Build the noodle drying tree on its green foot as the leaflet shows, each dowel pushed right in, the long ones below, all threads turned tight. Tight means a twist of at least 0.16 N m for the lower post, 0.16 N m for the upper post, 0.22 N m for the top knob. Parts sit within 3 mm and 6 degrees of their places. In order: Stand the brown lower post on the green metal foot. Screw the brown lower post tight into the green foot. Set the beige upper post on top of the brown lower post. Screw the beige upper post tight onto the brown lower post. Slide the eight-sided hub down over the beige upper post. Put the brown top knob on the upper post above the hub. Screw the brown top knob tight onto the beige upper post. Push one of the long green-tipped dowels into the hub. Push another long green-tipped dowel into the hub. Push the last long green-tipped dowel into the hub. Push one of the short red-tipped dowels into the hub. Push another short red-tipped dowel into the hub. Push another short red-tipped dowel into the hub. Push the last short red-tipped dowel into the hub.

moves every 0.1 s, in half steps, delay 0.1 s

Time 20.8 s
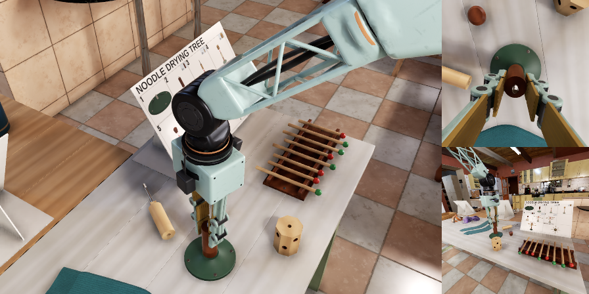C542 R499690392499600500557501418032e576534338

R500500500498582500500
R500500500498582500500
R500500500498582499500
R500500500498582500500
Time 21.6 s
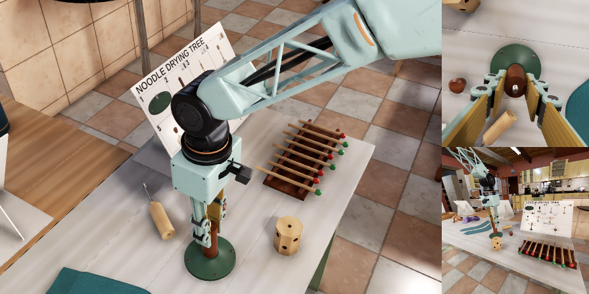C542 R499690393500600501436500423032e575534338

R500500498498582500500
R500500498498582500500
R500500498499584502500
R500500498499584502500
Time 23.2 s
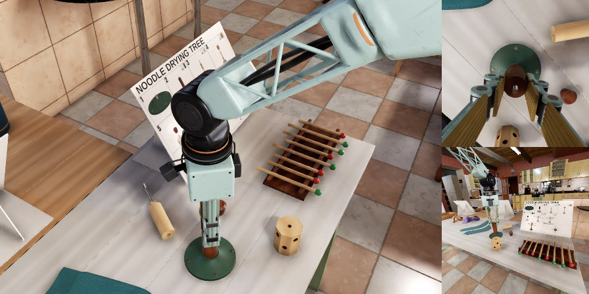C542 R499690392500600500500500600032e575534338

R498500499500566500512
R498500500500536500500
hold
hold
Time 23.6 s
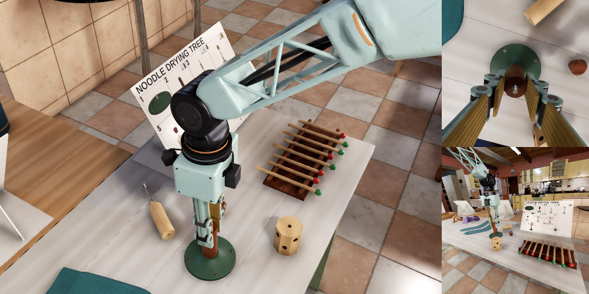C542 R499690392500600500538500592032e575534338

hold
hold
R500500500500484502500
R500500500500452500500
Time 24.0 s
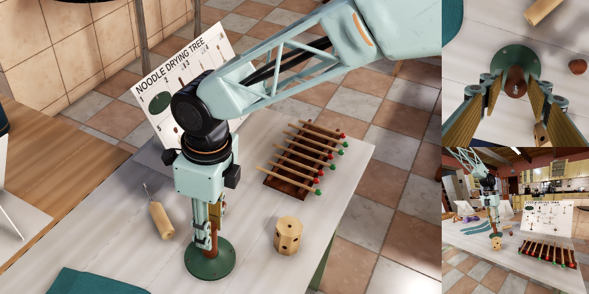C542 R499690392500600500538500592045e575534338

R500498500500426500500
R498500500500418500500
R500500500500418500500
R500500500500418500500
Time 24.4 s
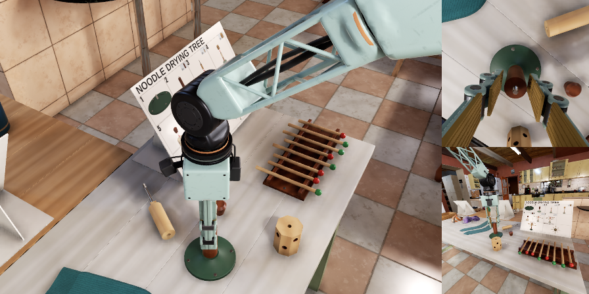C542 R499690392500600500493500600045e575534338

R500500500500416500500
R500500500500416500500
R500500500500418500500
R500500500500418500500
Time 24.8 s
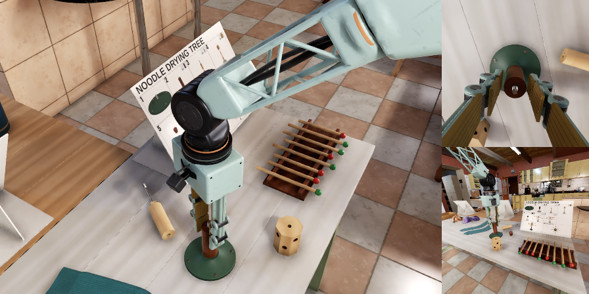C542 R499690393500600500437500577045e575534338

R500500500500418500500
R500502500500418500500
R500500500500418500500
R500500500500418500500
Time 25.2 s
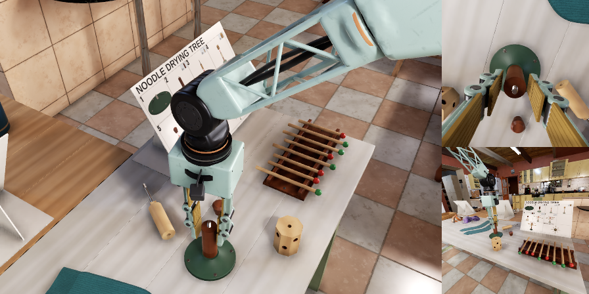C542 R499690392500600500404500527045e575534338

R500500500500418500500
R500500500500418500500
R500500500500418500500
R500500500500416500500
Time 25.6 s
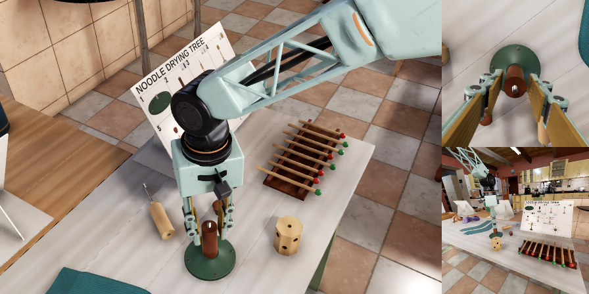C542 R499690392500600500408500460045e575534338

R500500500500418500500
R500500500500418502500
R500500500500418502500
R502500500500418500500
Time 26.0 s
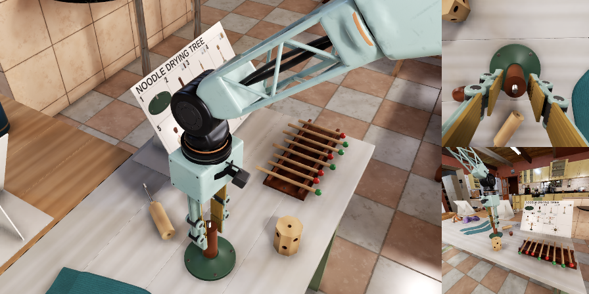C542 R498690392500600500441500419045e575534338

R500500500500418500500
R500500500500418500500
R500500500502418500500
R500500500502418500500
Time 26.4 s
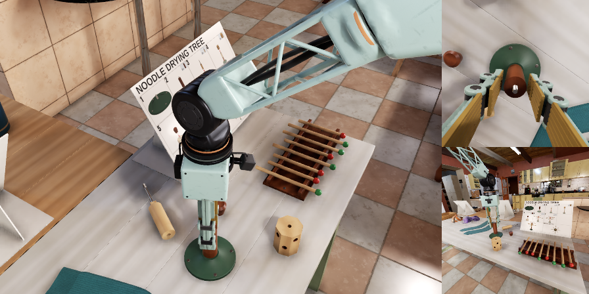C542 R499690392500600500499500400045e576534338

R500500500500418500500
R500500500500418500500
R500500500500418500500
R500500498500418500500
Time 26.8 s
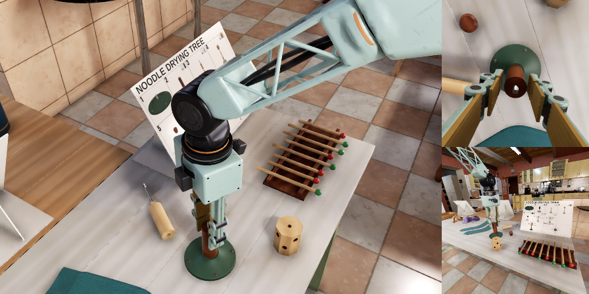C542 R499690393500600500556500417045e575534338

R500500500500418500500
R500500500500418500500
R500500500500418500500
R500500500500420500474
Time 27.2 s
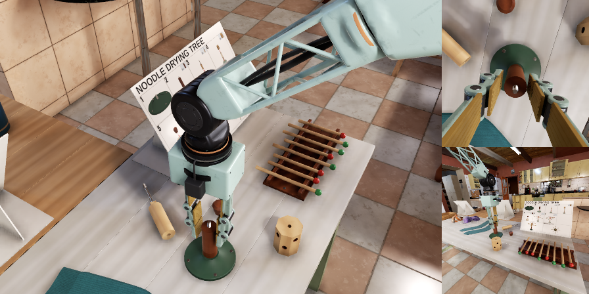C542 R499690392500600500594500465045e575534338

R500500500500444500500
hold
hold
hold
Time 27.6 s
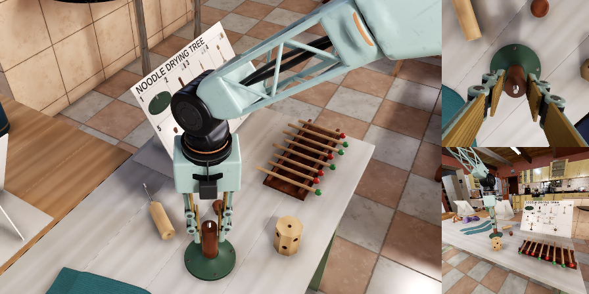C542 R499690392500600500600500505033e575534338

hold
hold
hold
R498500500500534500500
R498500500500568500500
